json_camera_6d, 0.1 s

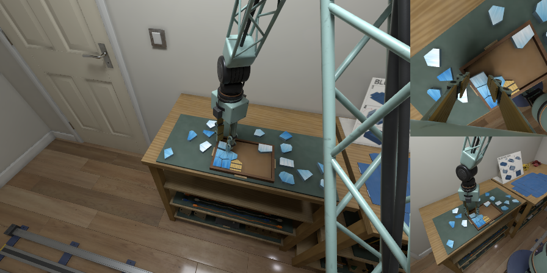R 87 21 821, 0 68 73, 55 61 -57, 57. Camera 674, 0 -68 -73
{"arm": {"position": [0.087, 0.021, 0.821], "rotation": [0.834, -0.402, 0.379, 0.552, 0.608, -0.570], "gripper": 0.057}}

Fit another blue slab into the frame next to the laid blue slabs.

{"arm": {"position": [0.085, 0.023, 0.822], "rotation": [0.834, -0.403, 0.378, 0.552, 0.611, -0.568], "gripper": 0.052}}
